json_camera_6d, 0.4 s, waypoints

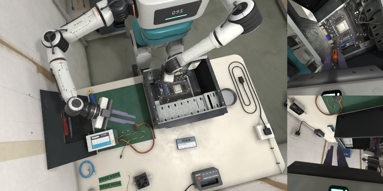R -55 113 777, 84 27 47, 19 -96 22, 16. L 129 -124 1003, -3 6 100, -14 99 -6, 20. Base. Camera 1802, -1 -22 -97
{"right": {"position": [-0.055, 0.113, 0.777], "rotation": [-0.510, 0.095, 0.855, 0.186, -0.958, 0.218], "gripper": 0.016}, "left": {"position": [0.129, -0.124, 1.003], "rotation": [0.989, 0.143, 0.026, -0.141, 0.988, -0.060], "gripper": 0.020}, "base": [0.000, 0.000, 0.000]}

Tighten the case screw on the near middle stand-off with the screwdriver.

{"right": {"position": [-0.055, 0.113, 0.777], "rotation": [-0.510, 0.095, 0.855, 0.186, -0.958, 0.218], "gripper": 0.016}, "left": {"position": [0.130, -0.127, 1.003], "rotation": [0.990, 0.142, 0.026, -0.140, 0.988, -0.059], "gripper": 0.000}, "base": [0.000, 0.000, 0.000]}
